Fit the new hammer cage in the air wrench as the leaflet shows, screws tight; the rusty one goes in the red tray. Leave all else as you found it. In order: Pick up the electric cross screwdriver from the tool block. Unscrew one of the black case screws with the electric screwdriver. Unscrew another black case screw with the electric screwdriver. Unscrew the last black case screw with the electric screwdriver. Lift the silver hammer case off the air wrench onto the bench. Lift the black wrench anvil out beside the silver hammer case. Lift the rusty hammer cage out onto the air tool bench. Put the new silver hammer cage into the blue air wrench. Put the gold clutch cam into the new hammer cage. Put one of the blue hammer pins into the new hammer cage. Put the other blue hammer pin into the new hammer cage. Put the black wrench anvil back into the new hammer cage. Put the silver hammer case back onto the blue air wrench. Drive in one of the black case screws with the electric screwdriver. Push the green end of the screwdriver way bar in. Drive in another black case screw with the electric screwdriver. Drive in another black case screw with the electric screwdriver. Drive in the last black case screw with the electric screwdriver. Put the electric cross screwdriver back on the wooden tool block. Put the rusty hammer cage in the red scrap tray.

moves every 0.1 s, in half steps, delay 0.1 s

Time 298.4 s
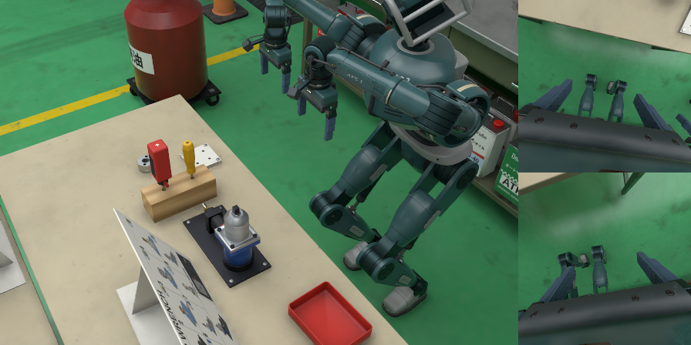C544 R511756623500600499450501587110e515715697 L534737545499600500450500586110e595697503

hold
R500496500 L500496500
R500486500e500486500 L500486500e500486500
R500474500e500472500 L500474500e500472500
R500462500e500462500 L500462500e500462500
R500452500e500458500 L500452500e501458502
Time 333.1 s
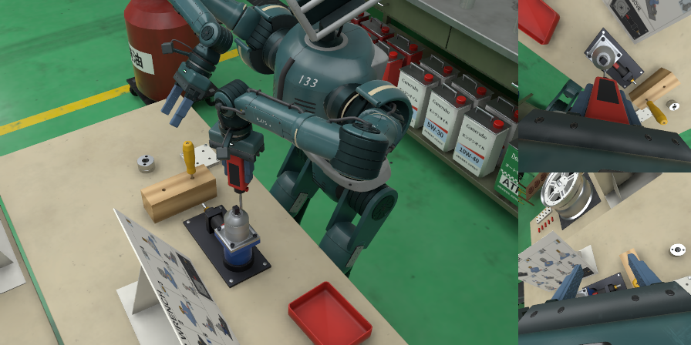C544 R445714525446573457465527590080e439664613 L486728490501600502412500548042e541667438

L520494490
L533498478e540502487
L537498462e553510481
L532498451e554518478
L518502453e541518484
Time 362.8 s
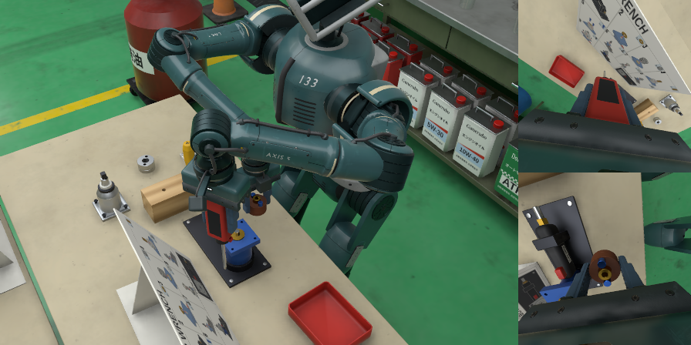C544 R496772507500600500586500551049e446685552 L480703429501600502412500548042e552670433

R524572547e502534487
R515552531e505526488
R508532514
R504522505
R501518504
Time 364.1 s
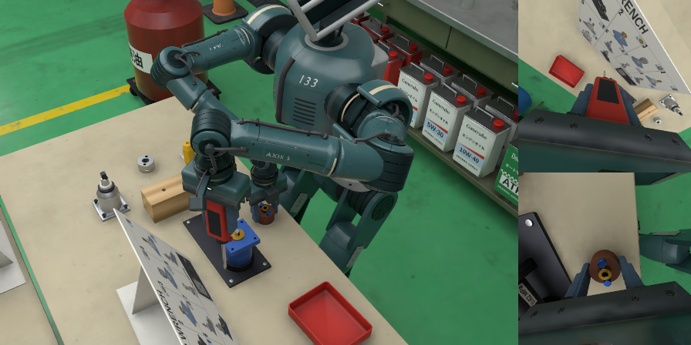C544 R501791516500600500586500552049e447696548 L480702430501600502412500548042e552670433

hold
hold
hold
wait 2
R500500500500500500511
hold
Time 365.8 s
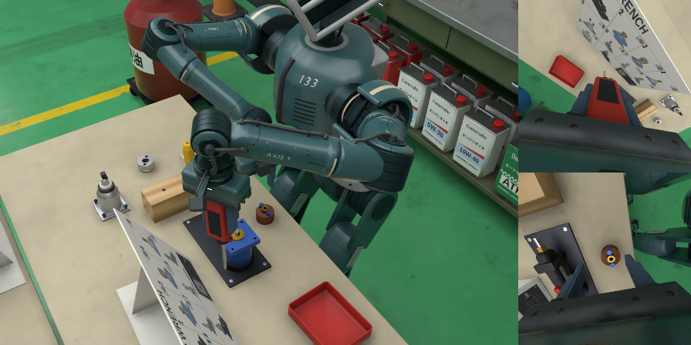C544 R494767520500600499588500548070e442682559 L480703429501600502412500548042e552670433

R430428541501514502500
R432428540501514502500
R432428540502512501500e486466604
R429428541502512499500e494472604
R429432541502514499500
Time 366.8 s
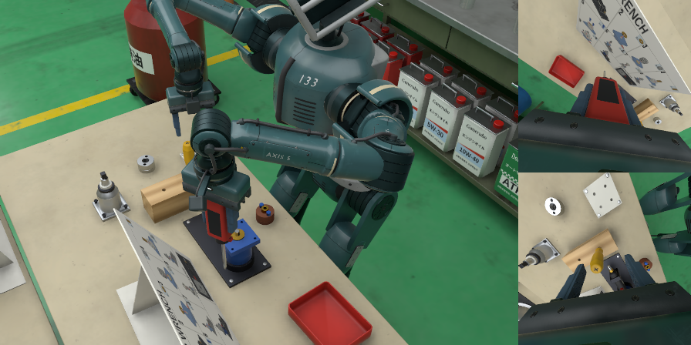C544 R454740544500600500597500523070e434674614 L480703430501600502412500548042e552670433

R429568543500514500500e502540551
R432574540501514502500e502538545
R434572540501512502500
R433574542501512502500
R433574542501512502500
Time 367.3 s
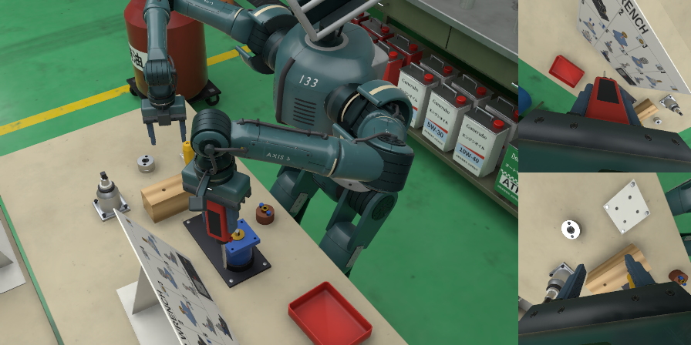C544 R435759556501600500599499511070e434686628 L480703430501600502412500548042e552670433

R435572541500512500500
R436570539500512500500
R443562535501512502500
R456548527501508502500e501510502
R475528515500504500500e501502502
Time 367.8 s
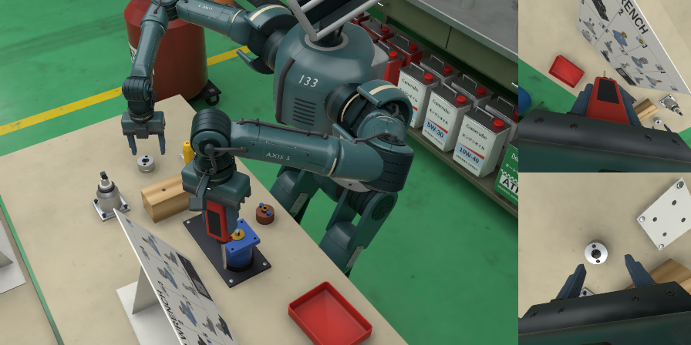C544 R418777566500600500600500500070e435696634 L480703430501600502412500548042e552670433

hold
hold
hold
R498522501501502502500
R494546502e495524495
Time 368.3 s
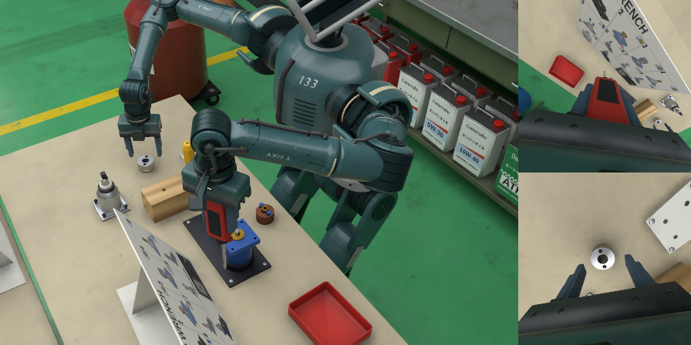C544 R416780567500600500600500499070e435696634 L480702430501600502412500548042e552670434

R497554503500502500500e495534497
R499546502
R500528500
hold
hold
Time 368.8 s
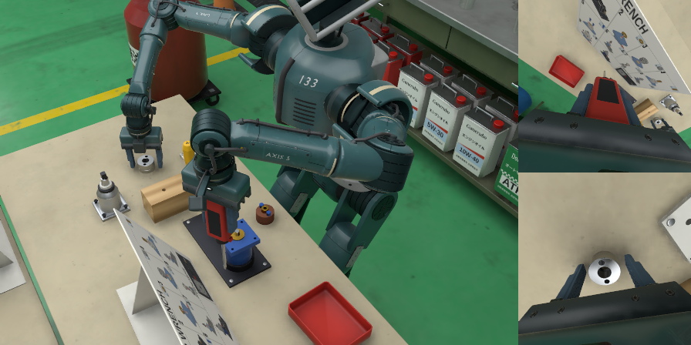C544 R415791568500600500600500497070e434702632 L480703430501600502412500548042e552670433

R500500500498500501464
hold
hold
hold
hold
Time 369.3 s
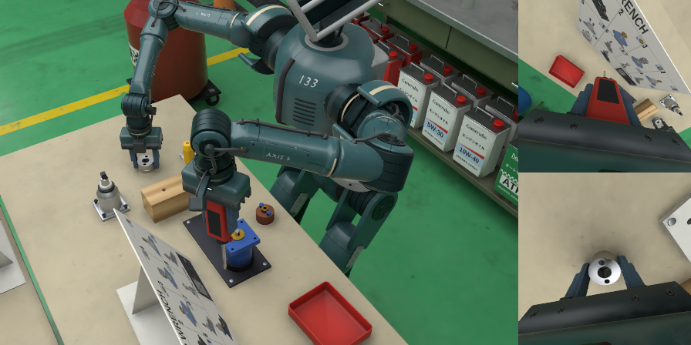C544 R415791568500600500600500497049e434702632 L480703430501600502412500548042e552670433

hold
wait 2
R513474486502496499500
R525446470502494499500
R531420456500492500500
R536410452498492501500
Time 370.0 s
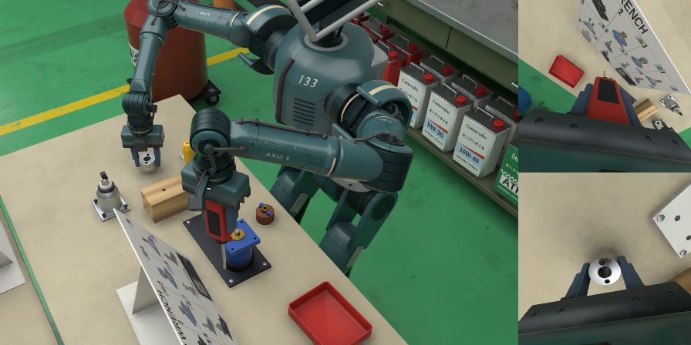C544 R418786565500600500600500500049e433700631 L480703430501600502412500548042e552670433

R538406450500492500500
R538408450500490500500e493458469
R540410449500490500500e494454464
R540410449500492500500e495456462
R538410450500492500500e498454457
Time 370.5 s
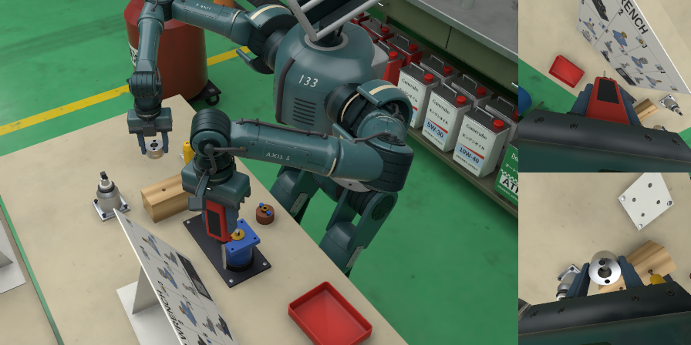C544 R428761551500600500600500508049e432690624 L480702430501600502412500548042e552670433

R538410450500490500500
R540420449500490500500
R541436447500490500500
R548464436499488498500
R558490425498486499500
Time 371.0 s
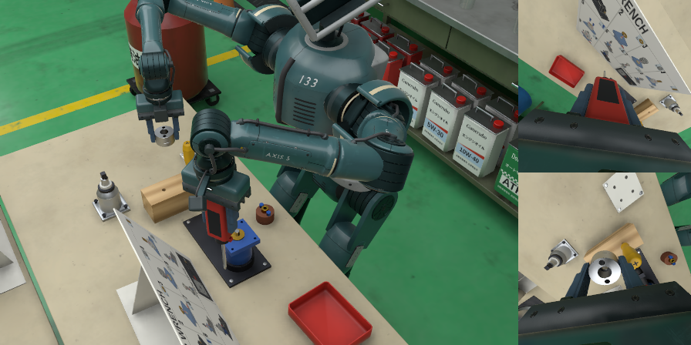C544 R439740537500600500599500517049e432679611 L480703430501600502412500548042e552670433

R564512419498486501500e502488406
R566522419500486500500e507494400
R566528419500484500500e511504399
R566532419498484499500e518510401
R564532419498484499500
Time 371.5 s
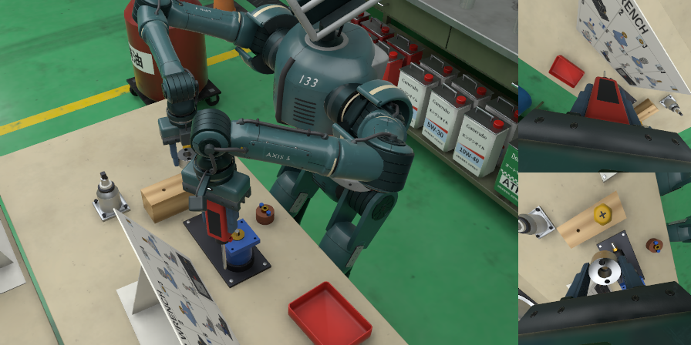C544 R456743515500600501595500531049e433677585 L480703430501600502412500548042e552670433

R564534419498486501500
R564534419498486501500
R564534419498484501500
R562532420498484501500
R560532425500486500500
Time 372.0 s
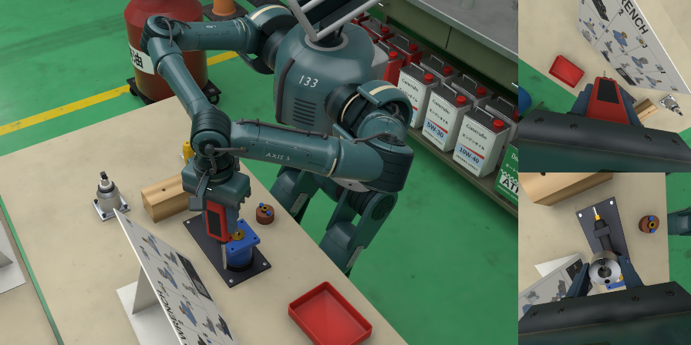C544 R474753493500600500590500544049e442683559 L480703430501600502412500548042e552670433

R546530443500490500500
R527528465498494501500
R510516485
hold
hold
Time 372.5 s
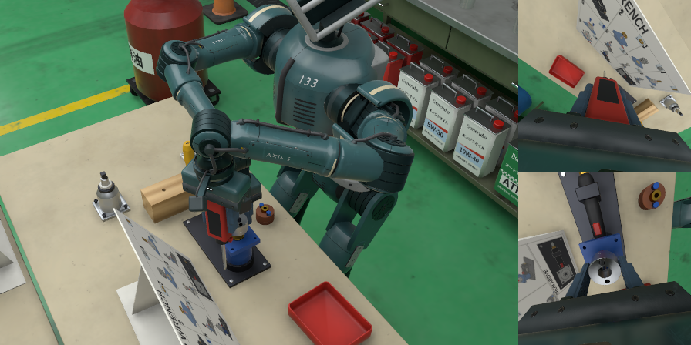C544 R484760480500600500586500551049e451690545 L480703429501600502412500548042e552670433

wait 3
R500498500
R500500500
R500504500
R500506500
R500508500
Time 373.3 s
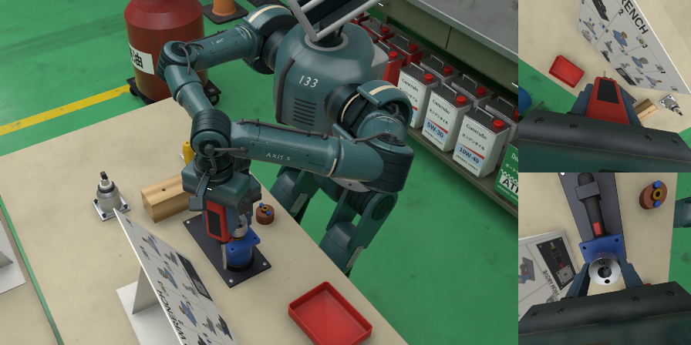C544 R484761480500600500586500551049e451690545 L480703430501600502412500548042e552670433

R500508500
R500508500
R501508502
R501508502
R501508502
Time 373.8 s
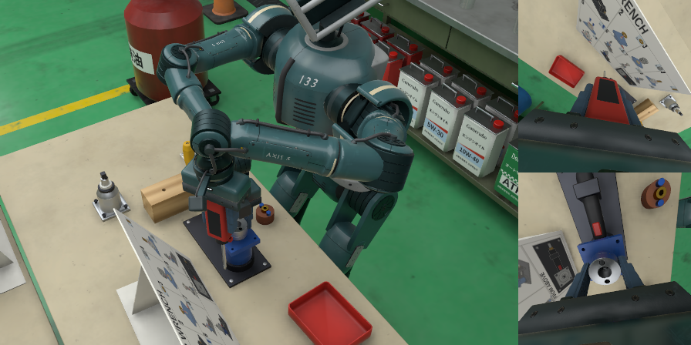C544 R484764480500600500586500551049e451691544 L480703429501600502412500548042e552670433

R502506501
hold
hold
R500498500
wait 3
R500500500500500500511
hold
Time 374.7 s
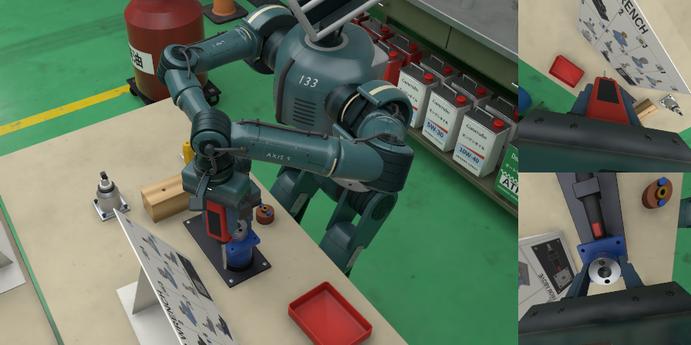C544 R484765480500600500586500551049e451692544 L480703430501600502412500548042e552670433

hold
hold
R500498500
R501476502
R504448505500500500473
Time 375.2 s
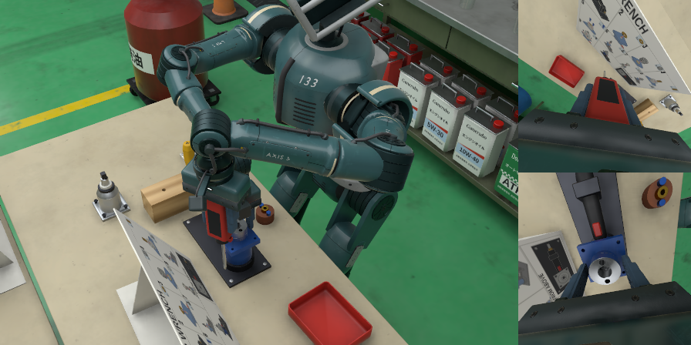C544 R484764480500600500586500551060e451692544 L480703430501600502412500548042e552670433

R511444524
R520456546
R530484570
R539516587
R539546587
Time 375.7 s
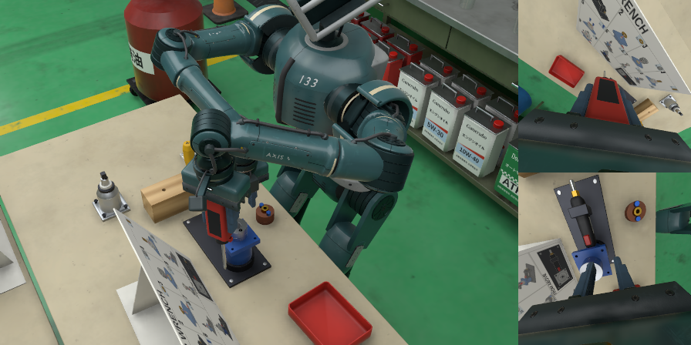C544 R489755491499600500586501551033e448684550 L480703430501600502412500548042e552670433

R535568577501500498500
R533580572
R532580570
R529568558500498500500
R520554542
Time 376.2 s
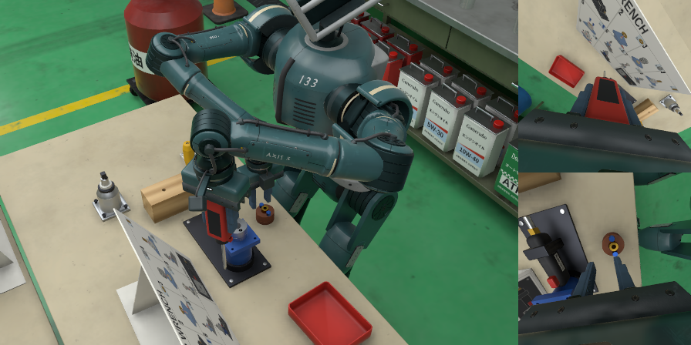C544 R499774512500600500586500551033e444689553 L480703430501600502412500548042e552670433

R510534522e502510493
hold
R501500502
hold
R500500500
R502514499
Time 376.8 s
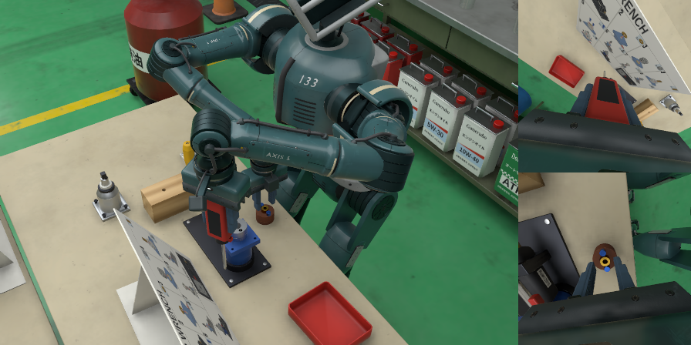C544 R500780516500600500586500552033e444692551 L480703430501600502412500548042e552670433

R502532501
R502528501
R501512502
R500502500
hold
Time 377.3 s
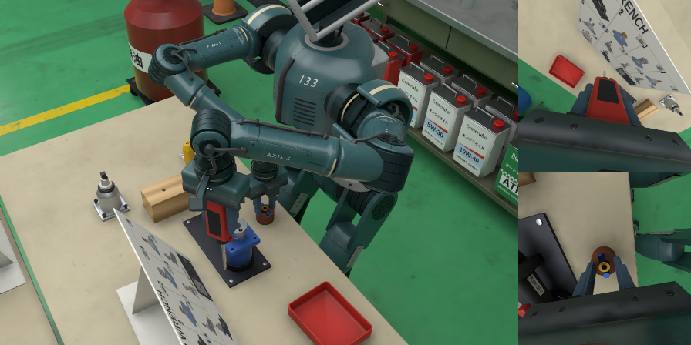C544 R501785516500600500586500552033e445695550 L480703430501600502412500548042e552670433

R500500500499500498474
hold
hold
hold
hold
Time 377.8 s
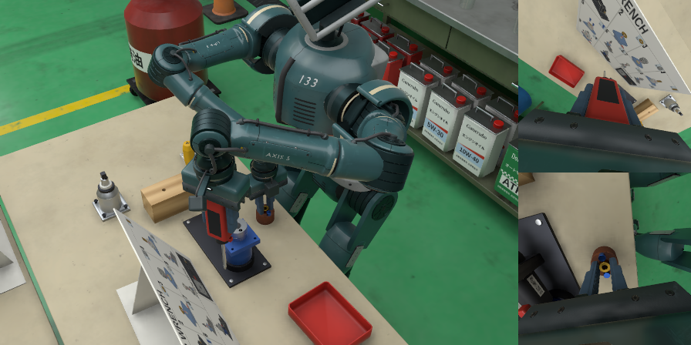C544 R501785516500600500586500552019e445695550 L480703430501600502412500548042e552670433

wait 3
R500480500
R500460500
R497440497
R493428491501498502500
R485426469
